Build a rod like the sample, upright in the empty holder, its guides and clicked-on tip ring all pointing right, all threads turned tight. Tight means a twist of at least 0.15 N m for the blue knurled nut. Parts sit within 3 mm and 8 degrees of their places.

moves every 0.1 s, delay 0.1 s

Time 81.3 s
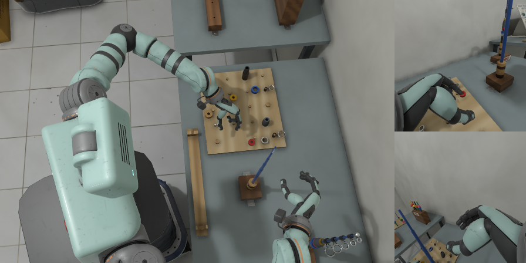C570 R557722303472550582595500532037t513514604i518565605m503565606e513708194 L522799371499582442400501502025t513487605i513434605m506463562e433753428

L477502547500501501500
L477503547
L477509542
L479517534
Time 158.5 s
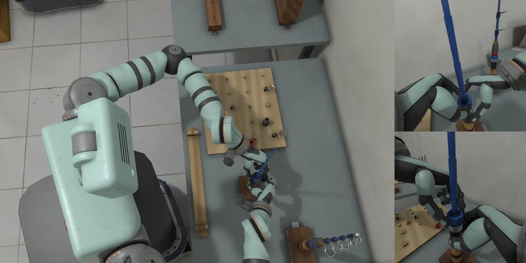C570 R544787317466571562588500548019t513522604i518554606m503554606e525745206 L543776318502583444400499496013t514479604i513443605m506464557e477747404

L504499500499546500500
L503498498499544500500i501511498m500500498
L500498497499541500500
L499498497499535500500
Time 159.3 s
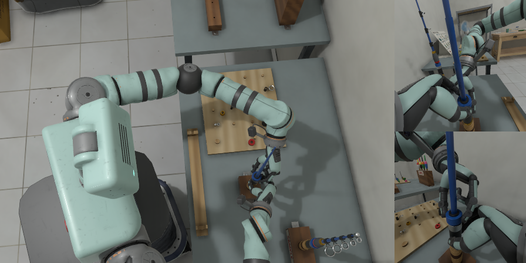C570 R544787317466571562588500548019t514522604i518555606m503554606e525745206 L544776318449582473454500589014t513480604i513442605m506463554e491744381

L498498501501493499500t501502500i500498500
L497499501501484499500t500503500i500498500
L497499502500476500500t500503500i500497500
Rt499511497 L497499503500468500500
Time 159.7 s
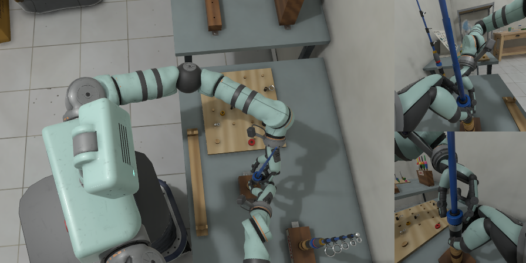C570 R544788317466571562588500548019t514522604i518555606m503554606e525745206 L543776318454582466441500580018t514482604i512439605m506464555e486745390

L497499503500462500500i500499500
L496498503500459500500i500499500m500500503
L495499502500457500500m500500505e487487524
L494499500499457500500m500500505e492498511
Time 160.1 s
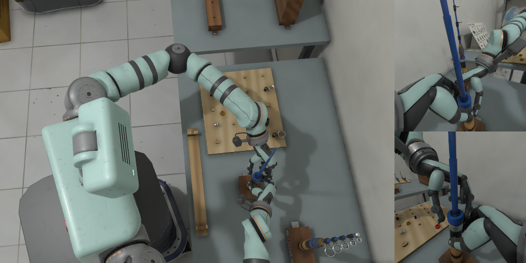C570 R544787317466571562588500548019t513523604i518555606m503554606e525745206 L543777319480583448406499535020t513483604i512437605m506464556e479741404

L496498499499456500500t499501501m499500505e498510498
L498497499500457499500
L498497499500459499500t499499500i500502500
L498497499500464499500t500494500i500506500
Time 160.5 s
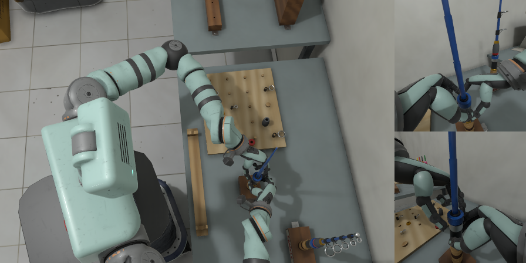C570 R544787317466571562588500548019t513523604i518555606m503555606e525745206 L543776318515582445404499472021t513484605i512437606m505464562e480746401

L498498499500469499500
L498499500501478499500t500495500i500506500e509513476
L499499500501486500500t500499500i500502500e504517481
L499499500501493500500t501495499i501506499
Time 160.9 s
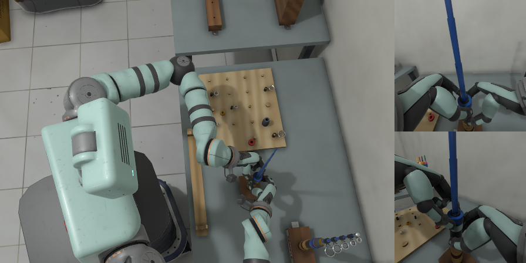C570 R544787317466571562588500548019t512523604i519555606m503555606e525745206 L543776318537582455423500437015t512480605i513441606m505464562e484752391

L499499500501497500500t501491498i501509498m500500498
Rt502511497i499494498m500496498 L499499501500499500500t501489497i501512497m501500497
Li501511497
Lt501488497i501512497m500500497
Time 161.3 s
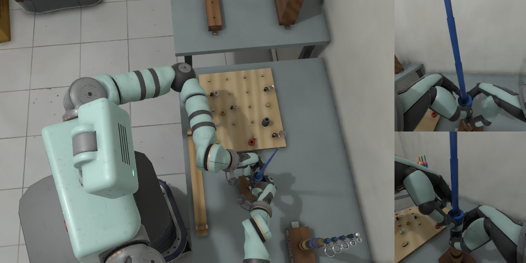C570 R544787317466571562588500548019t513523604i518555606m503555606e525745206 L543776318538582457426500433013t512479604i513442606m505464560e484753390

Li502512497m500500497
hold
L499498500500503500500m500500497
L499499500500507500500
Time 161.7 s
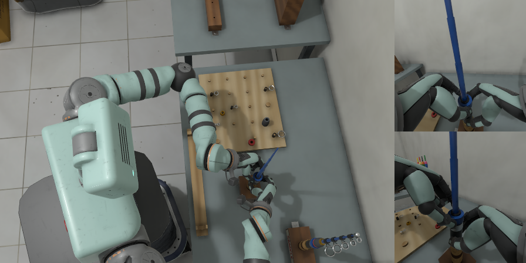C570 R544787317466571562588500548019t513523604i518555606m503555605e525745206 L543776318538582457425500434013t512479604i513443605m505464557e484753391

L500499501500515500500
L500499502500523500500t502488497m500499498
L500499502500530500500
L501499501500536501500
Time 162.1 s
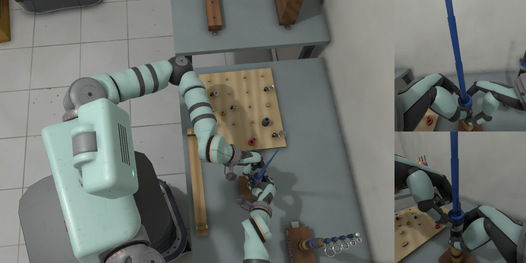C570 R544787317466571562588500548019t513523604i518555605m503555605e525745206 L543776318525582449410500456013t513479604i513443605m505463554e480750399

L501500501500542501500
L501500501499545500500
L502499501499545500500
L504498500499544500500
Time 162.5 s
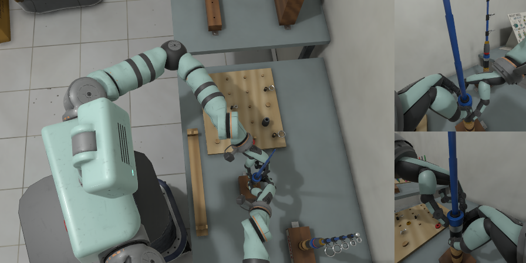C570 R544788317466571562588500548019t513522604i518554605m503554605e525745206 L543776318489583445402499518013t514479604i513442605m505463553e478742404

L503498498499543500500
L500498497499542500500
L499498497499537500500
L498498497499531500500t500490498i501511497m500499499
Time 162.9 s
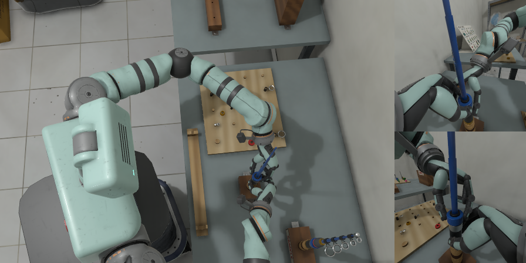C570 R544788317466571562588500548019t514522604i518554605m503554605e525745206 L544776318458582461431500573013t513479604i513442605m505463553e487744391

L498498499500522500500t500496499i500505499
Rt499511498m501498500 L498498500500514499500t501500500i501500500m500501500
L497498500500505499500t501501500i501499500m500501501
L497499501501496500500t501502500i501499500
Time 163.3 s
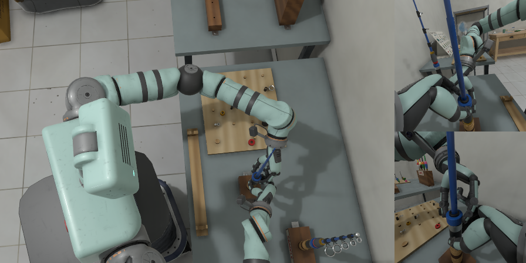C570 R544787317466571562588500548019t514522604i518554605m503554605e525745206 L544776318449582474455501589015t513479604i513441606m505463553e491743382

L498499502501486500500t500503500i500498500
L498498503500478500500t500504500i500497500
L497498503500471500500t500503500i500497500
L497499503500464500500
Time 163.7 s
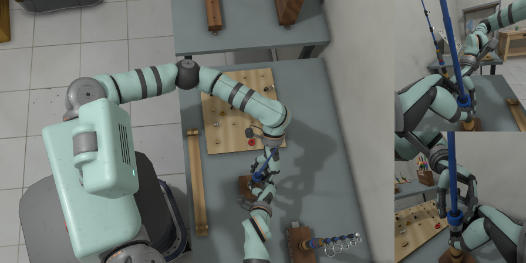C570 R544787317466571562588500548019t513523604i518555605m504555606e525745206 L543776318457582463434500576019t513482604i513438606m505463554e485745394

L496500502500460500500m500500502
L496499501500459500500m500500505e487483526
L494498500500458500500t500501500i500501500m500500505e490499514
L495498500500456500500m500500505e494518501
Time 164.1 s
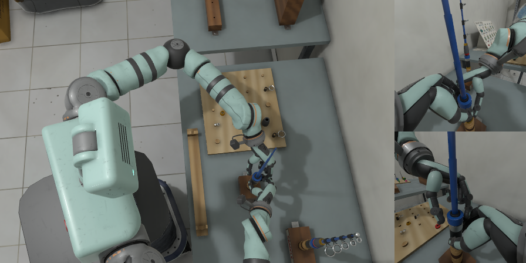C570 R544787317466571562588500548019t513523605i518555605m504555606e525745206 L543777318485583446403499525021t513483604i513437606m505463557e478741405

L497498500499455499500m500500504
L498498499499457499500
L498497499500461499500t499496500i499506499m500500502
L498497499501467499500
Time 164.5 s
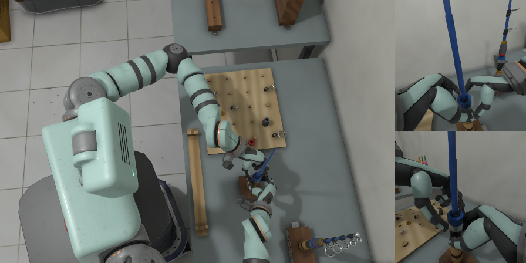C570 R544787317466571562588500548019t513523605i518555605m504555606e525745206 L543776318521582446407499462021t513484604i513438606m505463561e481749398

L499498500501476499500i500506500
L499499500501484500500t500496500i500499500e504516480
Lt501499500i501501500
L499499501500502500500t501495499i501505499m500500499e497507499
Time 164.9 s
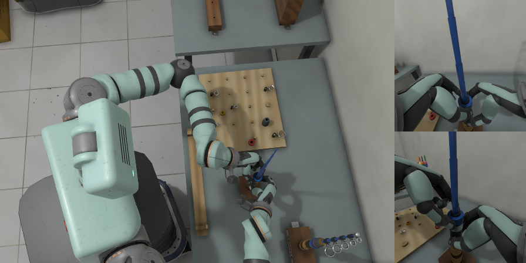C570 R544787317466571562588500548019t513523604i518555605m504555606e525745206 L543776318537582456424500435016t512481604i513441605m505463562e483754390

L500499501500511500500t501491498i501510498m500500497e495500511
L500499501500520500500t501490498i501510498
L500499501500528500500t500489498i501510498m500500497
L501499502500535500500m500500497
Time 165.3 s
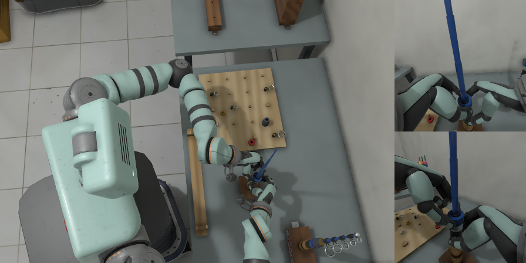C570 R544787317466571562588500548019t513523605i518555605m504555606e525745206 L543776318527582449412500453014t513479604i513443605m506463559e480752398

L501500502500540500500
L501500501500544500500i501511497m500500497
L502499500500546500500
Rt501511497m500497499 L504499500499546500500
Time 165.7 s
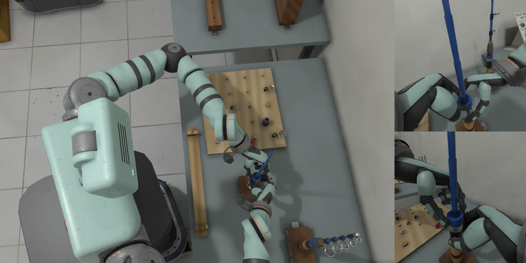C570 R544787317466571562588500548019t513522605i518554605m504555606e525745206 L543777318492583444401499513013t513479604i513442605m506463556e478744404

L504499499499545501500t500491498m500500498
L502498498499543500500
L499498497499538500500
L498498497499532500500m500499498
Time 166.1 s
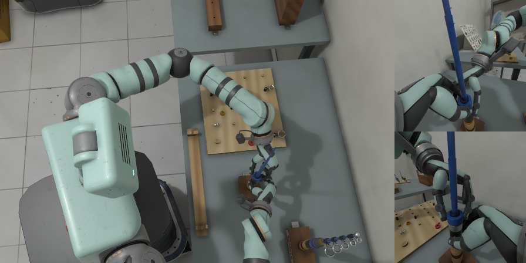C570 R544788317466571562588500548019t514523605i518555605m503554605e525745206 L544776318459582460429499571013t513479604i512443605m506463554e486745391

L498498498499524500500t500495499i501506499m500500499
L498498499500516500500t501500500i500501500m500500501
Lt501501500i500499500
L498499501501497499500t500502500i500499500
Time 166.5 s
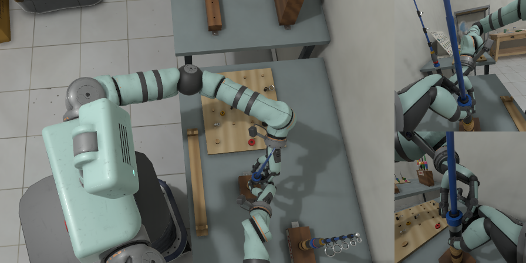C570 R544787317466571562588500548019t514522605i518555605m503554605e525745206 L543776318449582474455500589015t513480604i512441605m506463554e491743381

L498499502500488500500t500503500i500498500
L497498503500480500500t500503500i500498500
L497499503500472500500t500503500i500497500
Rt499511497 L497499503500465500500
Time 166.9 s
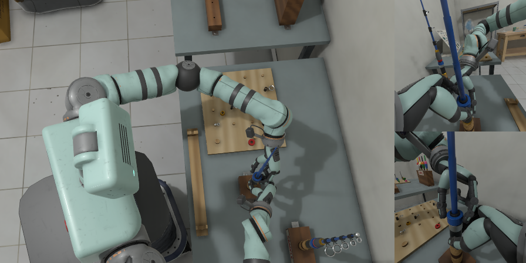C570 R544788317466571562588500548019t514523604i518555605m503554605e525745206 L543776318456582464436500577019t513482604i512439605m506463554e485746393

L497499502500461500500i500499500
L496498501500459500500m500500502
L494499500500458500500m500501505e488495517
L494499500500457500500i501500500m500500505e492517503
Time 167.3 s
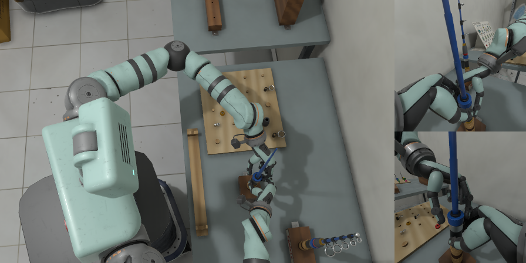C570 R544787317466571562588500548019t513523604i518555605m503555606e525745206 L543777318483583446404499528021t513483604i512437605m506463555e478741405

L497498500499455499500m500500505e499524491
L498497500500456499500
L498497499500460499500t499496500i500505500m500500503
L498498499500466499500t500495500
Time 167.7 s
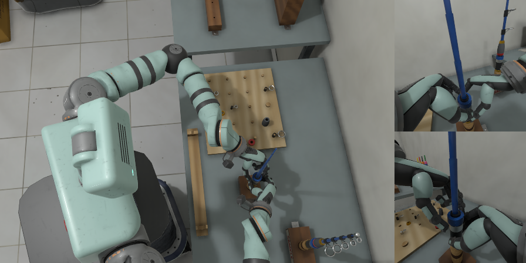C570 R544787317466571562588500548019t513523604i518555605m503555606e525745206 L543776318519582446406499465021t513484604i513437605m506463561e480749399

L499498499501474499500i500505500
L499498499501483500500t500496500i500505500e505516478
L499499500501491500500t500499500i500503500e500518485
L499499501501500500500t501495499i501506499m500500499
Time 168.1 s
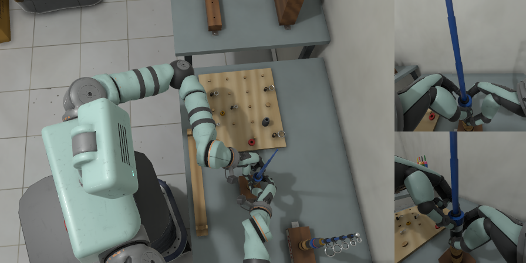C570 R544787317466571562588500548019t513523604i518555605m503555606e525745206 L543776318537582456423500436015t512480605i513442606m506464562e483756390

L499499502500509500500t501490497i501510497m500500497
L500499502500518500500t501489497i501511497
L501499502500526500500t501488497i502512497m500500497
L501499501500534500500i502511497m500500497
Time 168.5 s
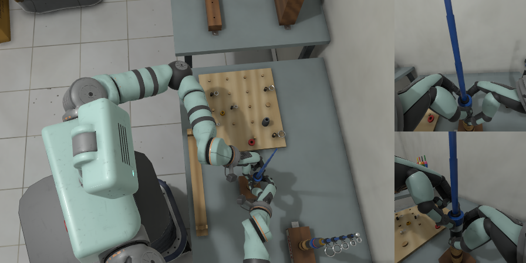C570 R544787317466571562588500548019t513523604i518555605m503555606e525745206 L543776318528582450413500451013t513479604i512443605m506463560e480754397

L501499501500540500500
L501499501500544500500m500500497
L502499501499546500500
L503499501499546500500
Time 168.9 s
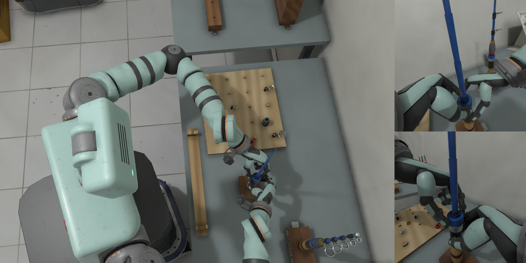C570 R544787317466571562588500548019t513522604i518554605m503555605e525745206 L543777318494583444400499510013t513478604i513443605m506463557e478745404

L504498499499545500500t500490498m500500498
L502498498499543500500
L500497497499539500500
L499497497499533500500m500499498
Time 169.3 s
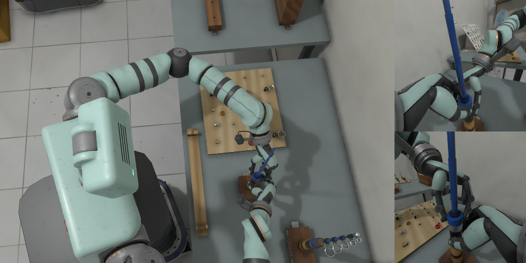C570 R544788317466571562588500548019t513522604i518555605m503555605e525745206 L544777318461582459427499568013t514479604i513443605m506463555e486746392

L499498498499526500500t500494499i501507499m500500499
L498498499500517500500t500499500i500501500m500500501
L498498500500510499500t501501500i500499500
Lt501502500i500499500m500500501
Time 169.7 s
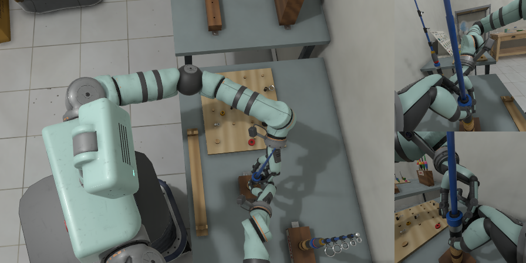C570 R544787317466571562588500548019t513522604i518554605m503554605e525745206 L544776318449582474454500589014t513479604i513441606m506463554e491744381

Lt501503500i501499500
Lt500503500i500498500
Li500498500
Lt500502500
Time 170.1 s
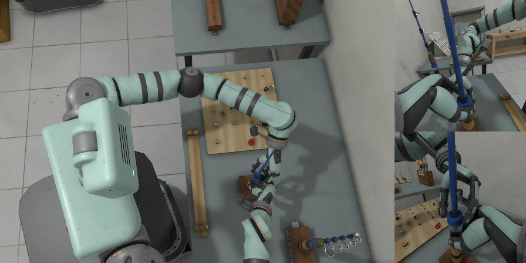C570 R544787317466571562588500548019t513522604i518555605m503555605e525745206 L543776318449582475456501590018t514481604i513439606m506463555e491744381

L498499501500499500500
L498499501500495500500
L498498501500489500500
L497498502500482500500
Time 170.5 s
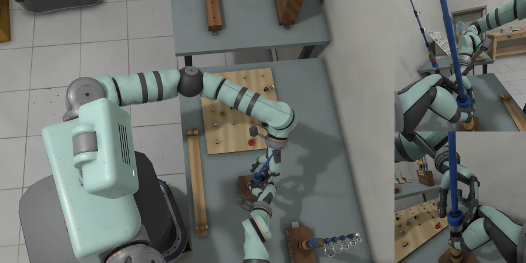C570 R544787317466571562588500548019t513523604i518555605m503555605e525745206 L543777318450582472451500587020t513483604i513438606m506463555e489745384

L497499503500474500500m500500503
L497499503500466500500m500501504
L497499502500461500500
L496499502500459500500m500500503e484487530
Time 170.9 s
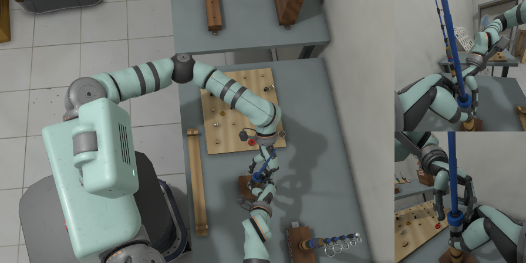C570 R544787317466571562588500548019t513523604i518555605m503555605e525745206 L543777318466582454419499558020t513483604i513438606m506464558e481745400

Rt501511497 L495498501500457500500t499501500m500500503e489489520
L494498500499457500500e494502507
L496498499499456499500m500500502
L498498499500457499500
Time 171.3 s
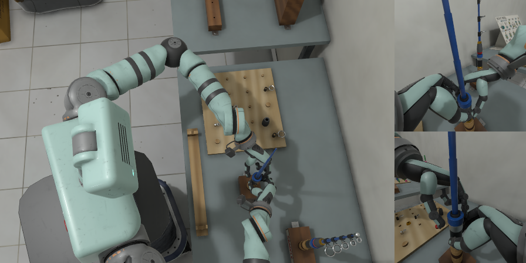C570 R544787317466571562588500548019t513523604i518555605m503555606e525745206 L542777318500582443400499498020t513484604i513438606m506464561e478745404

L498497499500460499500t500497500i500501500m500499501
L498498499500465499500t500495500
L498498500500472500500i500501500
L498498500501481500500t500496500e507513478
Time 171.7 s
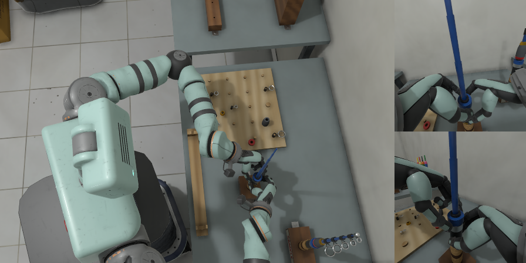C570 R544787317466571562588500548019t513523604i518555605m503555606e525745206 L543776318531581451416500446018t513481604i513438606m506463562e483750394

L499499500501489500500t500496500e502516483
L500499500501498500500t500499500i500504500
L500499501501507500500t501495499i501508499m500500499
L500499502500517500500t501491498i501511498m500500497
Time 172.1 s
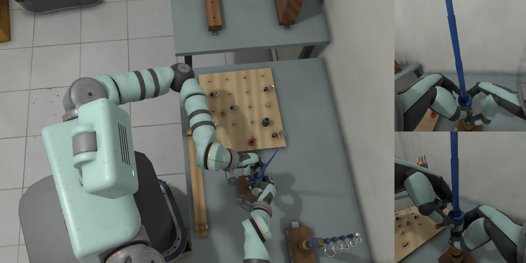C570 R544787317466571562588500548019t513523604i518555605m503555606e525745206 L543776318536582455422500437015t512479605i513440606m506463562e483754392

L500499502500525500500t501492498i501508498
L501499502500532500500t500491498i501508498m500500497
L501499501500538500500t500490498i501509498m500500497
L501499501500543500500t500491498
